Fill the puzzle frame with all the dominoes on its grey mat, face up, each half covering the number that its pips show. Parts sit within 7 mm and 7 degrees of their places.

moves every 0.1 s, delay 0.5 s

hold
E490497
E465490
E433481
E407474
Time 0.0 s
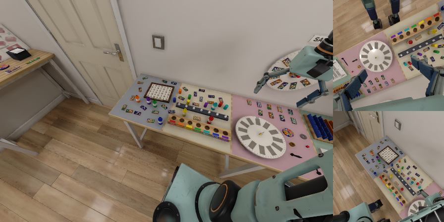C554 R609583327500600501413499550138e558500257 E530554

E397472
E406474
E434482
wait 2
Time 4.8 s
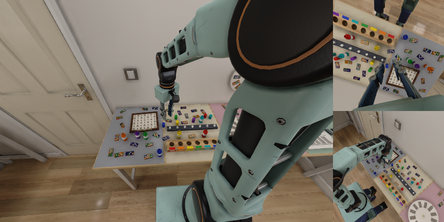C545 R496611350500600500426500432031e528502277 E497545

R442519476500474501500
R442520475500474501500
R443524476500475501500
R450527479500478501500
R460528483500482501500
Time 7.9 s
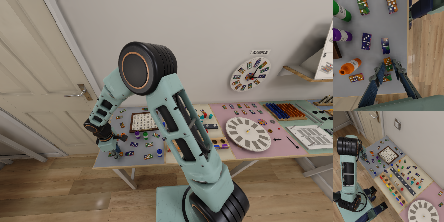C545 R430656319500600500524500403031e491524305 E497545

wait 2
R500493500
R500485501500501500500
R501475503500503500500
R502468506500506500500
R504465515500515500500
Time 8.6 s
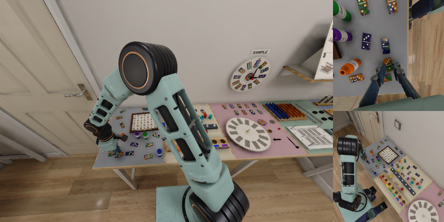C545 R430656319500600500524500403023e491525305 E497545

R507468525499525499500
R509475535499534499500
R511483542500541500500
R512492545500543500500
R512498544500543500500
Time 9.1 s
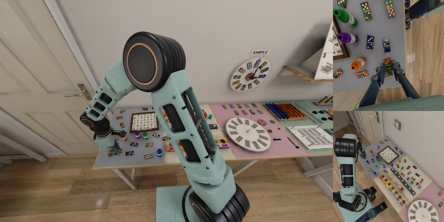C545 R431644321499600500517500401023e498518301 E497545

R512501544500544500500
R512502545501544500500
R511508543501542500500
R510515538500538500500
R508523530500529499500
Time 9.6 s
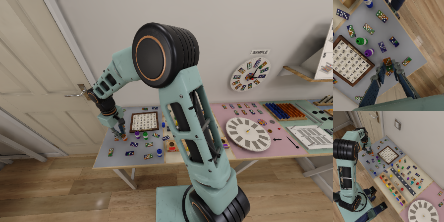C545 R436634342499600499449499414023e499519303 E497545

R505526519501519499500
R502523509501510500500
R501516503
R500510500
R499505500501500500500
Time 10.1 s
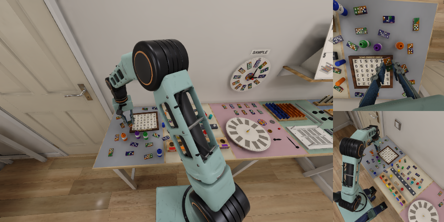C545 R441639364499600499403499475023e495527311 E497545

R500502500
hold
hold
hold
hold
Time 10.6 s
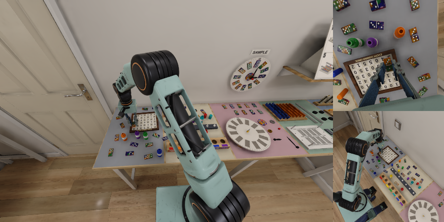C545 R442648368500600500401500488023e492531314 E497545

R498502498
R496504497
R497505498
R499505500
R500507500
R500509500
R500507500
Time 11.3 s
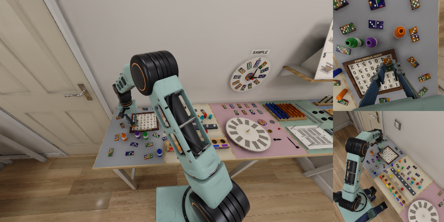C545 R442649368500600500401500488023e492531314 E497545

R500504500
R500501499
R499500498
hold
R499500499500500500506
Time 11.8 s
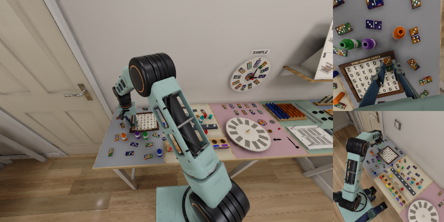C545 R441652367500600500401500488023e491533314 E497545

R500500500
hold
hold
hold
hold
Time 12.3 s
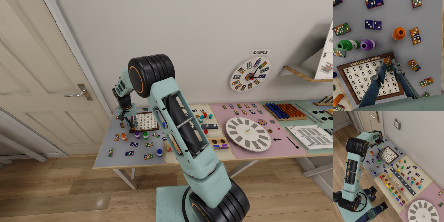C545 R441653367500600500401500488023e490533314 E497545

R500493500
R502485501500501500500
R511475502500504500500
R523469505500508500500
R539466509500514500500
R552468512500519500500
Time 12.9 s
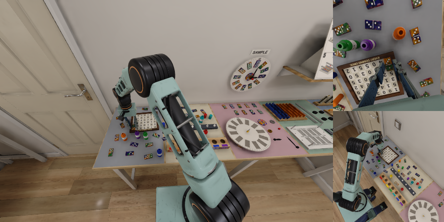C545 R441653367500600500401500488029e490533314 E497545

R560475514500522500500
R564484514499523500500
R566493515499524500500
R565499515499524499500
R567500516500524499500
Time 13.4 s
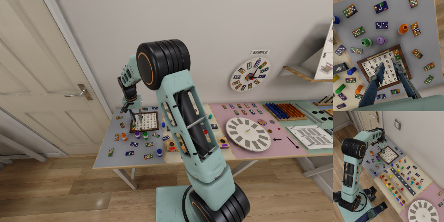C545 R457636371499600501400499508029e501522308 E497545

R566500516500524499500
R566500515500524499500
R565501515500524499500
R567501515500524500500
R565500515500523500500
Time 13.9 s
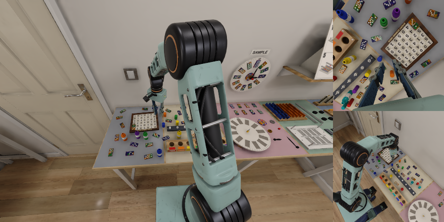C545 R489632378499600500412499547029e512517307 E497545

R564500515500524499500
R562503514500523499500
R555510512500520499500
R544518510500516499500
R526525507501510500500
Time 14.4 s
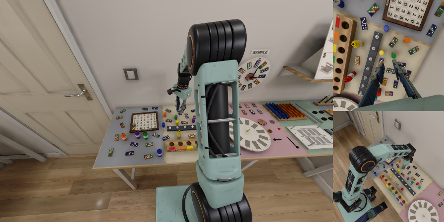C545 R529632388499600501446499584029e524518312 E497545

R513528503501504500500
R504524501
R500517501
R499510500
R500505499
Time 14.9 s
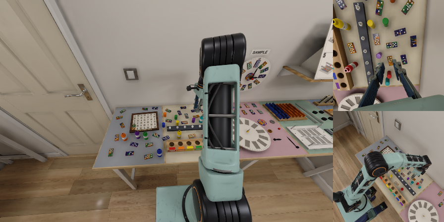C545 R555639394500600500477500597029e533526322 E497545

R500502499500501500500
hold
hold
hold
hold
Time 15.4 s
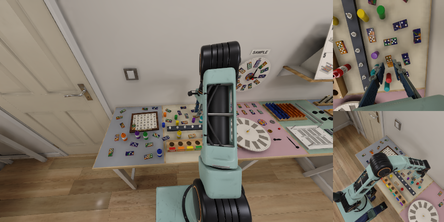C545 R556647395500600501478499597029e534529325 E497545

R496501502500499500500
R493503504
R495508503
R498513501
R500515500
R500514499
R500510499
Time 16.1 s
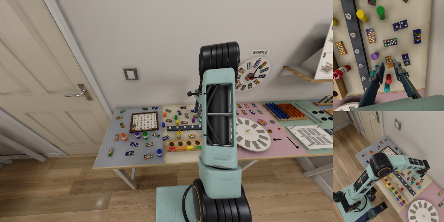C545 R555648395500600501478499597029e533530325 E497545

R500505500
hold
hold
R500500500500500500492
hold
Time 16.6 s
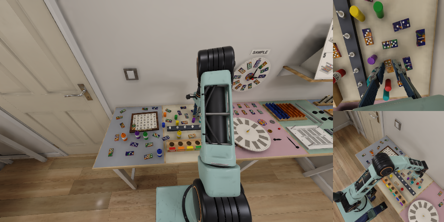C545 R555655395500600500478500598029e533533328 E497545

hold
R500500500500500500497
hold
hold
R500493500
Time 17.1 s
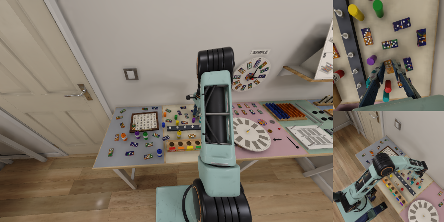C545 R555656396500600501478500598023e533533328 E497545

R500485500
R499475500
R498468500
R491465497
R481465494
R466471491500501499500
R453479488
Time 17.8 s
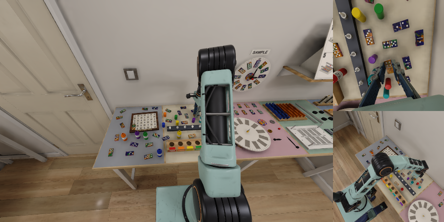C545 R554649396500600501478499597023e533530326 E497545

R444489485499501500500
R441497484499502500500
R439500484500502500500
R440500484500502500500
R441500483
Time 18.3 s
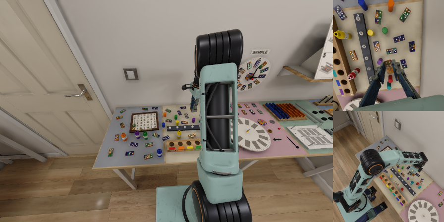C545 R543634392500600501479499598023e528522318 E497545

R440500484500501501500
R439500483500502501500
R439500483
R439502484499502500500
R441506485
